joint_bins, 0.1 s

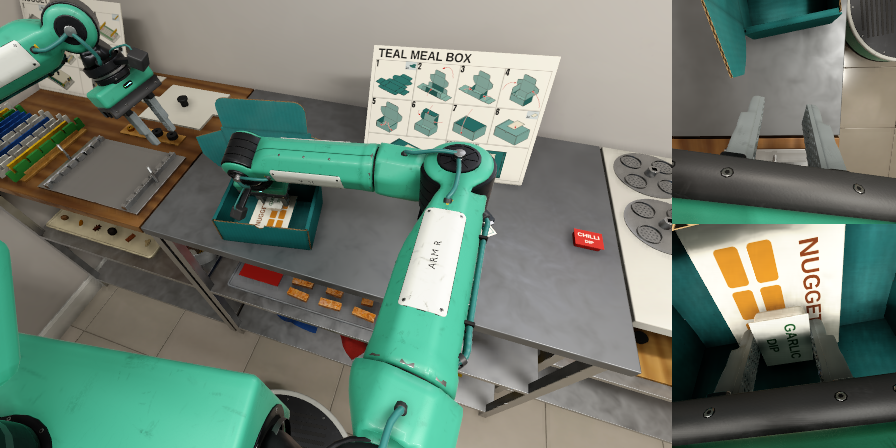R joints 91 16 -98 98 -109 81 -94, 598 21 907, 31 -1 -95, 1 100 -1, 44. L joints 103 49 -85 97 -70 92 -60, 590 226 1096, -1 -26 -97, -94 34 -8, 34. Torso joints 591. Base. Camera 103 -235 1521, 58 13 -80, 17 -99 -3

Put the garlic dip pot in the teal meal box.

128 128 128 128 128 128 128 133 128 128 128 128 128 128 128 79 128 128 128 128
